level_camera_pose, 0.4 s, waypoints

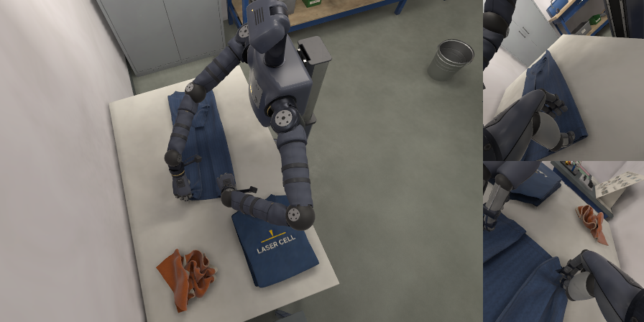R -297 1295 459, -2 100 6, 22 7 -97, 0, tips 14 51 119, 19 59 126, 3 57 125, -13 51 121, -28 54 109. L -97 1273 480, -2 100 7, 22 7 -97, 41, tips 15 -19 125, 21 -75 126, 4 -75 126, -13 -75 122, -27 -78 110. Base. Camera 2113, -3 90 43, 100 4 0
R426824365498600506522507403000t500500500i500500500m500500500r500500500l500500500 L476818370498600507522507403041t500500500i500500500m500500500r500500500l500500500 B500500500

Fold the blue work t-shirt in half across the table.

R426825365498600507522507403000t505520488i501478490m501491496l500501500 L476819369498600507522507403053t500507500i500494500m500493500r500493500l500493500 B501500500
